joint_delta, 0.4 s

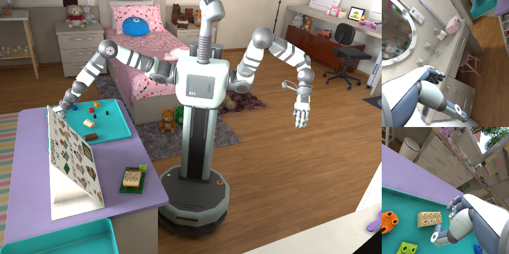R joints 145 49 -36 87 31 -1 25, 300 -713 842, 0 -4 -100, -10 -99 4, 25, tips 14 13 91, 13 65 92, 6 36 62, -8 34 55. L joints 154 3 -86 121 -71 -20 -37, 324 457 1041, 0 0 -100, -100 0 0, 81, tips 13 10 103, 18 -89 104, 3 -90 105, -11 -90 102. Torso joints 662. Base. Camera 1516 100 1688, -84 -8 -53, -14 99 6

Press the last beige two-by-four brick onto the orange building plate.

R463522519471491507499499t500500500i500501500m500500499r500500500 L500500500501500500499500 B500500500
